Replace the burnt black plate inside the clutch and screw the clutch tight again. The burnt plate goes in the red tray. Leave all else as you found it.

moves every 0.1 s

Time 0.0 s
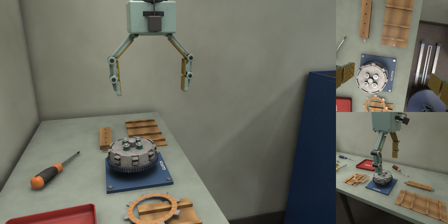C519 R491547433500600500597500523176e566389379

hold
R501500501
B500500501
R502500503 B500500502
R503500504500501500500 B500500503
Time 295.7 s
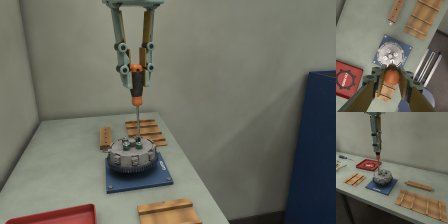C519 R483531407500600500590500543031e566374364

R500502501500541500500
R500502501499541500500
R501502501499541500500
R501502500500541500500
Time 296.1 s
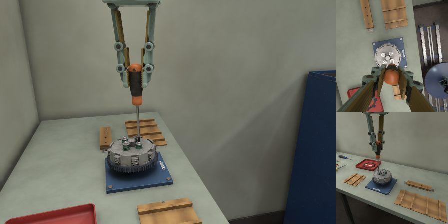C519 R483531408500600500599500484031e566374365

R500502500500541500500
R500502500500541500500
R501502501499541500500
R501502500500541500500
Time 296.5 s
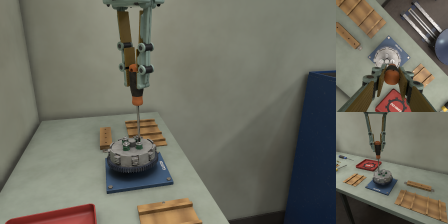C519 R483531408500600500572500431031e566374365

R501502500500542500500
R501502500500541500500
R501502500499541500500
R501502500500541500500
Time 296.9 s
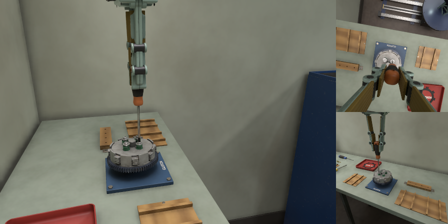C519 R484531408500600500519500402031e566374365

R501502500500541500500
R501501500500538500500
R501498500
R500494500500501500500
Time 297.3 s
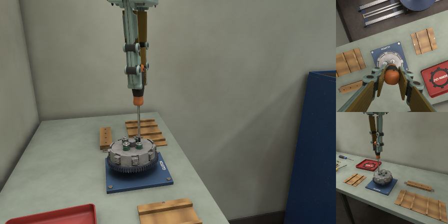C519 R484531408500600500479500402031e567374365

R499494500500480500500
R499497500500466500500
R499500501500460500500
R499500500500459500500
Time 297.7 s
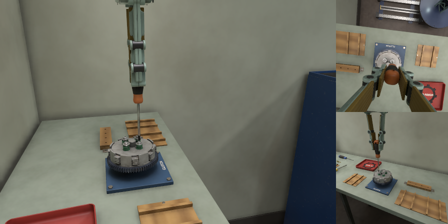C519 R484529408500600500529500404031e567373364

R499499500500459500500
R499500500500459500500
R499500500500459500500
R499500500500459500500
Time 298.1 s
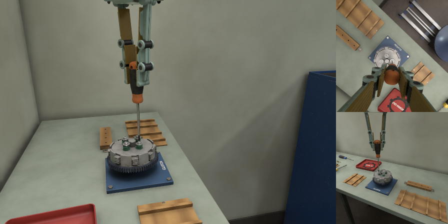C519 R483530408500600500579500439031e567374364

R499500500500459500500
R499499499500459500500
R499499499500459500500
R500500499501459500500
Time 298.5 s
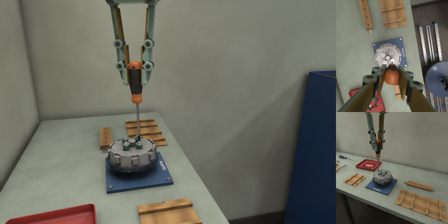C519 R483529408500600500600500497031e566374364

R500500500500459500500
R500500499500459500500
R500500499500459500500
R500499499500459500500
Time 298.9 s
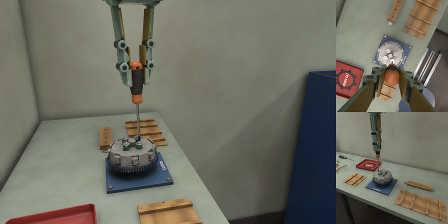C519 R483530407500600500587500549031e567374364

R500499499500458500500
R500500499500458500500
R501500499500459500500
R501500500500459500500
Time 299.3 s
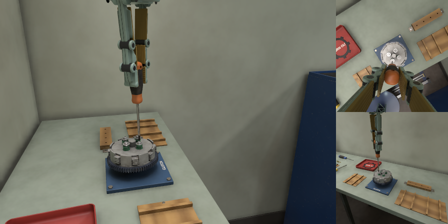C519 R483529407500600500534500594031e567373364

R501500500500459500500
R501500500500459500500
R501500499500459500500
R501499499500459500500
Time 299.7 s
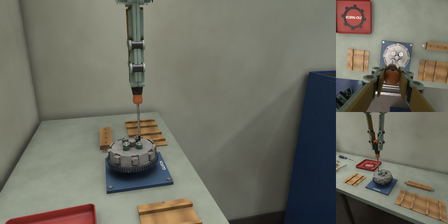C519 R483530407500600500473500596031e567373364

R501500500500459500500
R501500500500459500500
R500500501500459500500
R501499500500459500500
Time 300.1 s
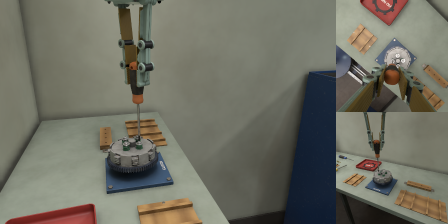C519 R484529407500600500422500562031e567373364

R501500500500458500500
R501500501501461500500
R500502501501474500500
R500504500500487500500
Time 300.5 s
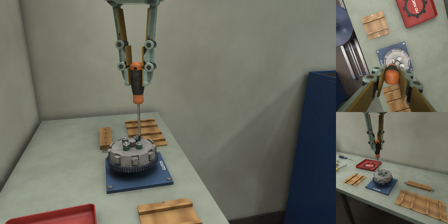C519 R484530407500600500402500519031e567373364

R500505500500495500500
R501504500
R501502500
hold
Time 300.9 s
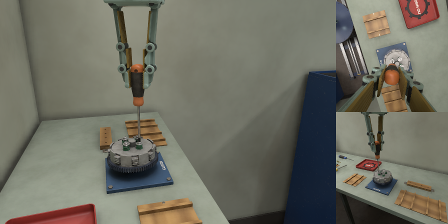C519 R484531407499600500401499517031e567373364

hold
R499502500500517499500
R499502499500534500500
R500502499500540500500
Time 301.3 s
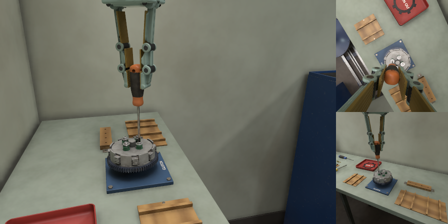C519 R484531407500600500412500547031e566374364

R500502499500541500500
R500502500499541500500
R499502500499541500500
R499502500499541500500
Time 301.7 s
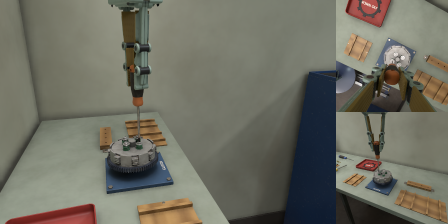C519 R484531407500600500454500589031e566374364

R499502499500541500500
R499502500500541500500
R500502500500541500500
R500502501499541500500
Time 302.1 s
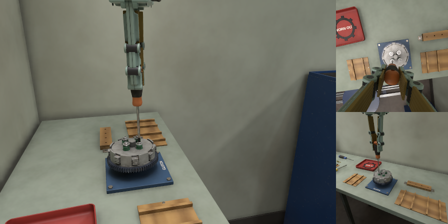C519 R483531407500600500513500599031e566374364

R500502500499541500500
R500502500500541500500
R499502500500541500500
R499502501500541500500
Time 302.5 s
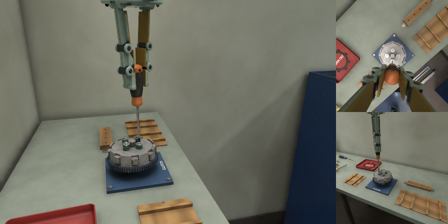C519 R483531407500600501567500574031e566374364

R500502501499541500500
R500502501500541500500
R500502501500541500500
R500502501500541500500
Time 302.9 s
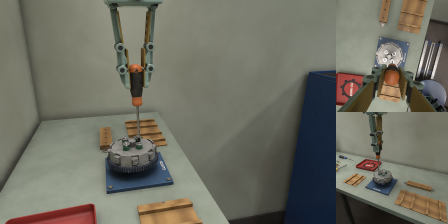C519 R483531407500600500598500522031e566374364

R501502501500541500500
R501502500500541500500
R500502500500541500500
R500502501500541500500
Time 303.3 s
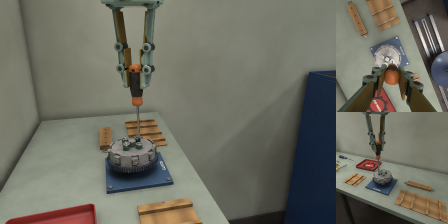C519 R483531408500600500593500462031e566374364

R501502501500541500500
R501502501500541500500
R501502500500541500500
R501502500500541500500
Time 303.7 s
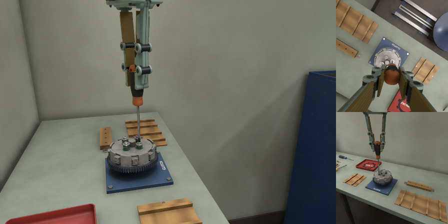C519 R483531408500600500561500420031e566374365

R501502500500541500500
R501502500500541500500
R501502500500542500500
R501502500500541500500
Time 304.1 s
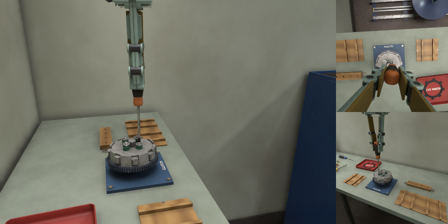C519 R484531408500600500496500400031e566374365

R501500500500530500500
R500496500500512500500
R500494500500491500500
R500495500500472500500
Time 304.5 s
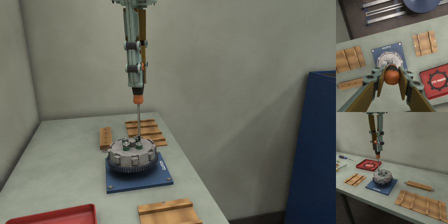C519 R484530408500600500490500400031e567373364

R499499500500461500500
R499500500500459500500
R499499500500459500500
R499499501500459500500
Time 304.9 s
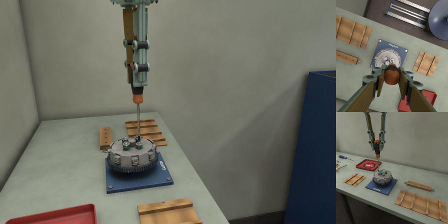C519 R483530408500600500550500414031e567373364

R499500500500459500500
R499500500500460500500
R499500500501459500500
R499500500501459500500
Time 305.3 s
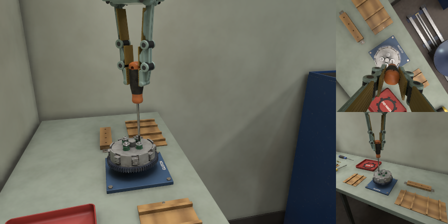C519 R483530408500600500591500459031e567374364

R499500499500459500500
R500499499500459500500
R500499499500459500500
R500500499500459500500
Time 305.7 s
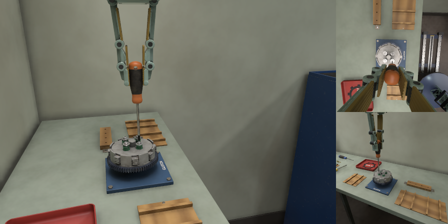C519 R483530407500600500598500520031e567374364

R499500499500459500500
R500500499500459500500
R500499499500459500500
R500500499500458500500
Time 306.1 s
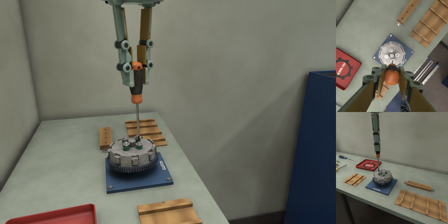C519 R483530407500600500568500573031e567374364

R501500499500459500500
R501500500500459500500
R501499500500459500500
R501500500500459500500
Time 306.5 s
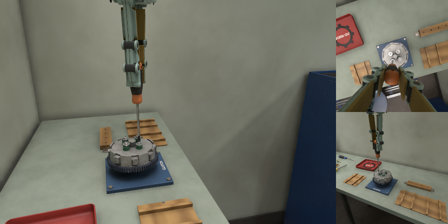C519 R483530407500600499512501599031e567373364

R501500499501458500500
R501500500501459500500
R501500500500459500500
R501500500500459500500
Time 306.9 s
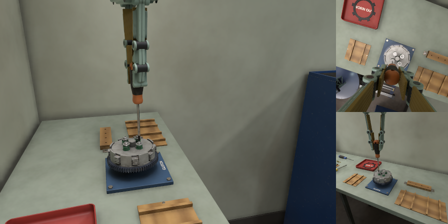C519 R484530407500600500451500587031e567373364

R501500500500459500500
R501499500500459500500
R501500500500459500500
R501500500500459500500
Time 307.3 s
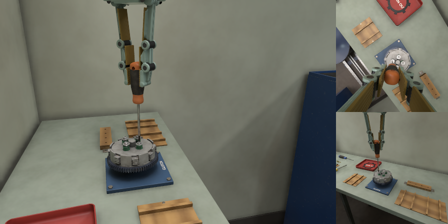C519 R484530407500600500409500542031e567373364

R500501501500467500500
R500503501500480500500
R500505500500491500500
R500505500
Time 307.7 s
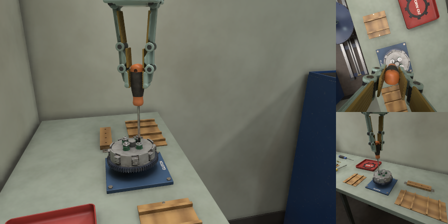C519 R484531407500600500401500517031e567374364

hold
R500502500
hold
hold
R500502499500517500500
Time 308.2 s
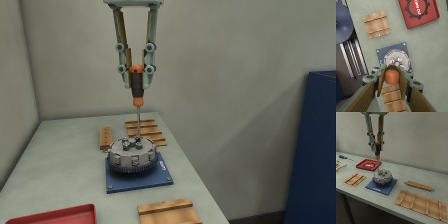C519 R484531407500600500401500517031e567374364

R500503499500533500500
R500503499500540500500
R499503500499540499500
R499503500499540499500
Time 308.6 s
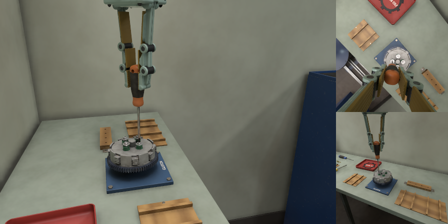C519 R484531407499600500424499565031e566374364

R499503500499540499500
R500503499500540500500
R500503500500540500500
R500503500499541500500
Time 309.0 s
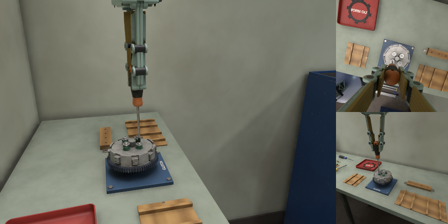C519 R483531407500600500466500594031e566374364

R499503500499541500500
R499503500499540500500
R499503500500540499500
R500503500499541500500
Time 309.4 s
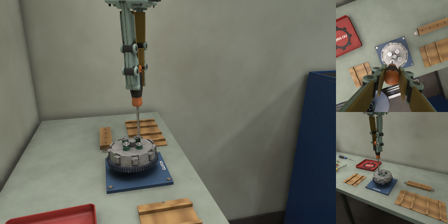C519 R483531407500600500532500595031e566374364

R500503500499541500500
R500503500499541500500
R500503500499540500500
R500503500499541500500
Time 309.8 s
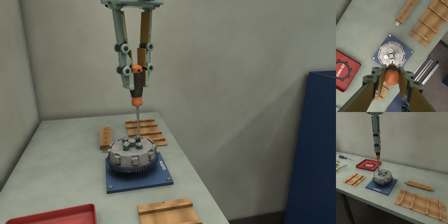C519 R483531407500600500579500561031e566374364

R500503501499541500500
R500503501499541500500
R500503500500541500500
R500503500500541500500
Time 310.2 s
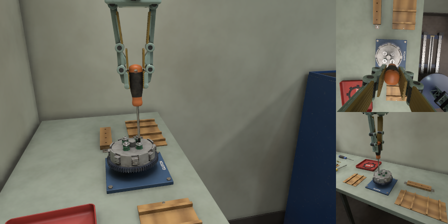C519 R483531408500600500600500506031e566374365

R500503500500541500500
R501503501499542501500
R501503501499540501500
R500503501499526500500
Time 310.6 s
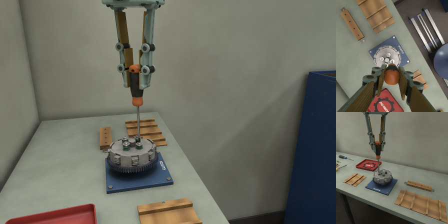C519 R483531408500600500587500451031e566374365

hold
hold
hold
R500496500500501500500
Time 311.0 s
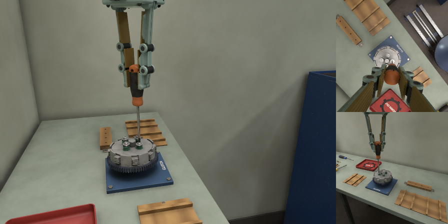C519 R483531408500600500583500445031e566374365

R498491500500497500500
R490490505500490500500
R481493511500484500500
R476501515500481500500
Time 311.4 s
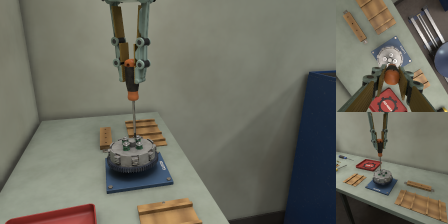C519 R479528410500600500590500457031e564375366

R477501514500479500500
R485500508500472501500
R495501502501465501500
R500500499501461502500
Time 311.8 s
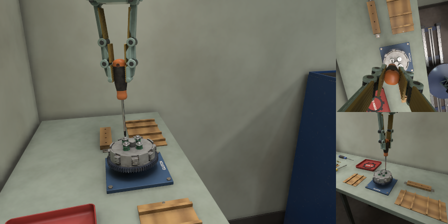C519 R472529414501600499600499498031e559380369

R501499499500460501500
R500499499500460500500
R499500499500460500500
R500500499500460500500
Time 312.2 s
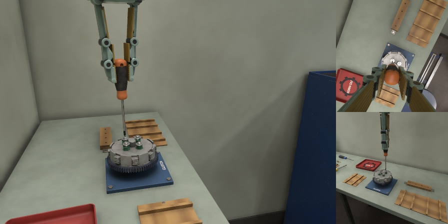C519 R473529413500600500583500555031e560379368

R500500500500460500500
R501500499500461500500
R501500499500461500500
R501500499500460500500
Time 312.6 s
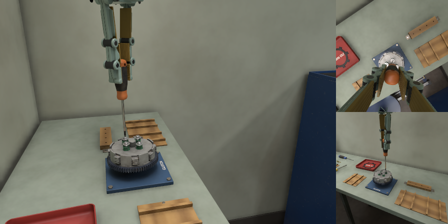C519 R473529413500600500538500593031e560379368

R500500500500460500500
R500501500500466500500
R501503500500480500500
R501504500500491500500
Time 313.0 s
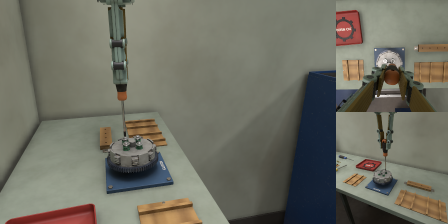C519 R473529413500600500491500600031e560379368

R500504500
R500503499
R500503499
hold
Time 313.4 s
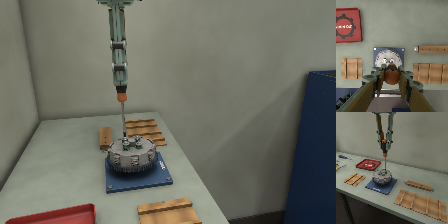C519 R473530413500600501488499599031e560379368

hold
R500503500499517500500
R500503500499534500500
R500503500499540500500
